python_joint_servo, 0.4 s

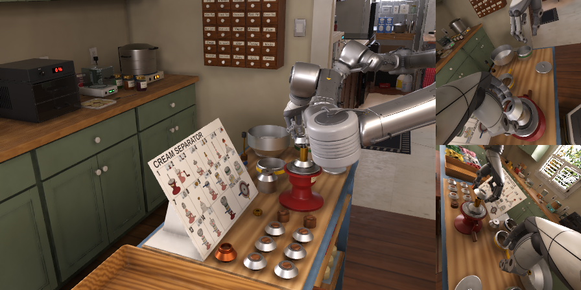R joints 45 67 -45 141 58 -70 40, 522 -189 267, 0 0 -100, 76 65 0, 30, tips 15 28 134, 26 74 135, 7 74 136, -11 43 71. L joints 58 51 -54 126 71 -74 35, 539 63 241, -22 5 -97, -63 76 18, 52, tips 13 -16 134, 26 -84 135, 7 -84 135, -11 -46 60. Torso joints 808. Base. Camera 267 1254 679, 41 -84 -35, -90 -43 -2
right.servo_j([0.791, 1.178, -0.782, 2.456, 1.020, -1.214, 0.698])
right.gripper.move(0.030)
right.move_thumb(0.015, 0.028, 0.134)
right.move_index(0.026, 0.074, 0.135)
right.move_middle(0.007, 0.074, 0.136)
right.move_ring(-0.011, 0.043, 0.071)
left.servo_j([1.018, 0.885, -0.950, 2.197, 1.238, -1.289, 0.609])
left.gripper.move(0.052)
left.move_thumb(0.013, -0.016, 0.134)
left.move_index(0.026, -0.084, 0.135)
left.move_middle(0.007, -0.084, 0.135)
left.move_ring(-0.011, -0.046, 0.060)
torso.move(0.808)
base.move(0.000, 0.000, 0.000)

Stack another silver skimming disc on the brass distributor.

right.move_middle(0.007, 0.074, 0.135)
right.move_ring(-0.011, 0.044, 0.071)
left.servo_j([0.976, 0.869, -0.983, 2.174, 1.197, -1.261, 0.592])
left.gripper.move(0.037)
left.move_thumb(0.013, -0.039, 0.130)
left.move_index(0.025, -0.071, 0.133)
left.move_middle(0.006, -0.074, 0.133)
left.move_ring(-0.011, -0.046, 0.061)
